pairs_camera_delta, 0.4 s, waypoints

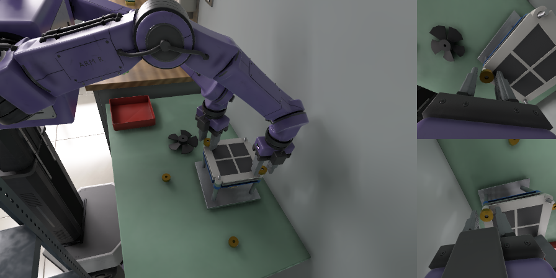R 164 90 699, -13 69 72, -97 7 -24, 40. L -2 7 753, -13 68 72, 67 59 -44, 40. Base. Camera 696, 13 -69 -71

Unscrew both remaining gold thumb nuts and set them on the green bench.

R: position x=+0 y=+0 z=+0 rotation rx=-2.3 ry=+12.7 rz=+13.1 | L: position x=+0 y=+0 z=+0 rotation rx=-2.6 ry=+12.9 rz=+12.8 | base forward=+0 left=+0 turn_left=+0.0
